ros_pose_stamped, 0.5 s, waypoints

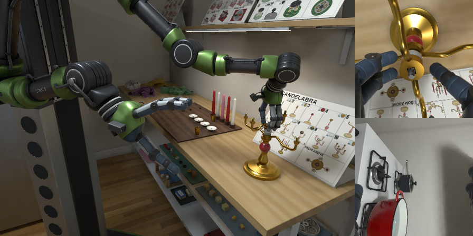R 437 -286 342, 97 -18 -14, 14 -2 99, 126, tips 0 -75 146, 12 74 147, -12 74 147. L 675 185 207, 3 0 -100, -39 92 -1, 40, tips 0 29 146, 12 -28 147, -12 -28 146. Base. Camera 536 -670 535, -23 91 -36, 97 25 0
right_pose: {position: {x: 0.4368, y: -0.2858, z: 0.3423}, orientation: {x: 0.579, y: 0.483, z: 0.419, w: 0.505}}
right_gripper: {position: 0.1261}
right_thumb: {thumb_x: 0.0000, thumb_y: -0.0749, thumb_z: 0.1456}
right_index: {index_x: 0.0115, index_y: 0.0737, index_z: 0.1467}
right_middle: {middle_x: -0.0115, middle_y: 0.0737, middle_z: 0.1467}
left_pose: {position: {x: 0.6746, y: 0.1855, z: 0.2067}, orientation: {x: -0.200, y: 0.980, z: -0.004, w: 0.012}}
left_gripper: {position: 0.0398}
left_thumb: {thumb_x: 0.0000, thumb_y: 0.0288, thumb_z: 0.1458}
left_index: {index_x: 0.0115, index_y: -0.0284, index_z: 0.1468}
left_middle: {middle_x: -0.0115, middle_y: -0.0278, middle_z: 0.1461}
base: {forward: 0.0000, left: 0.0000, turn_left: 0.000}

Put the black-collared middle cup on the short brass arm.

right_pose: {position: {x: 0.4369, y: -0.2857, z: 0.3423}, orientation: {x: 0.579, y: 0.483, z: 0.419, w: 0.505}}
right_thumb: {thumb_x: 0.0000, thumb_y: -0.0748, thumb_z: 0.1456}
right_index: {index_x: 0.0115, index_y: 0.0736, index_z: 0.1468}
right_middle: {middle_x: -0.0115, middle_y: 0.0736, middle_z: 0.1468}
left_pose: {position: {x: 0.6675, y: 0.1943, z: 0.2557}, orientation: {x: -0.152, y: 0.986, z: -0.023, w: 0.072}}
left_gripper: {position: 0.0488}
left_thumb: {thumb_x: 0.0000, thumb_y: 0.0363, thumb_z: 0.1458}
left_index: {index_x: 0.0115, index_y: -0.0354, index_z: 0.1468}
left_middle: {middle_x: -0.0115, middle_y: -0.0353, middle_z: 0.1471}
base: {forward: 0.0001, left: -0.0001, turn_left: 0.000}
